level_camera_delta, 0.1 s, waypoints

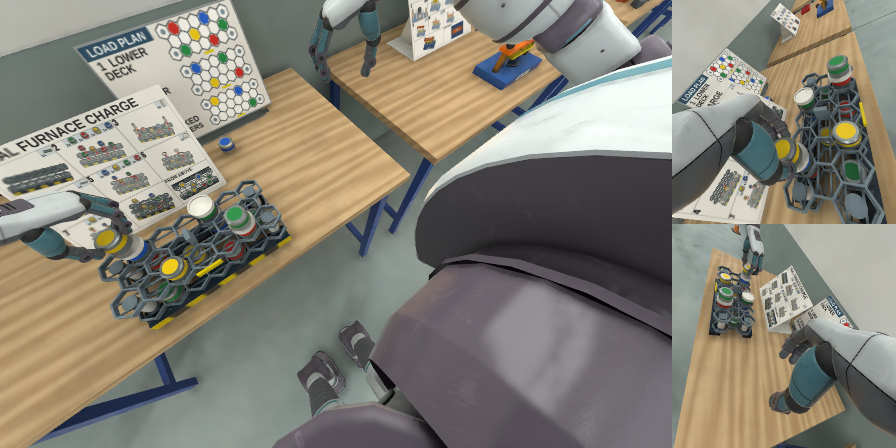R 22 326 540, 1 100 1, -100 1 -7, 67, tips 22 14 153, 34 101 155, 9 102 155. L -470 450 182, 0 100 0, -37 0 -93, 41, tips 22 -27 153, 34 -88 155, 9 -88 155. Base. Head -38 64. Camera 651, 0 90 43, 100 0 0

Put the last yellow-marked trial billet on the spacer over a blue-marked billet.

R500500501500500500501t500500500i500500500m500500500 L501502500500499500485t502475494i498512497m500513496 B500500500 E502500
